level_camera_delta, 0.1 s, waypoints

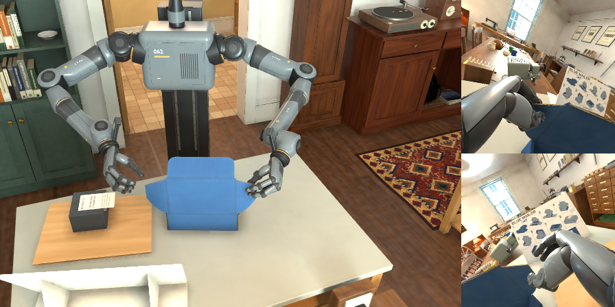R -290 825 1021, 84 42 -33, -36 -2 -93, 36, tips 17 21 123, 26 73 125, 6 74 124, -15 73 121. L 68 848 1000, -84 43 -32, -35 2 94, 0, tips 17 -36 123, 24 -50 124, 6 -52 123, -14 -43 56. Base. Camera 1829, 1 58 81, 100 -1 0

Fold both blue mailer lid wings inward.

R503502499499501501499t500501500i500500500m500500500r500500500 L501500500500499500500t502484494i499508497m500508496r500500500 B500500500
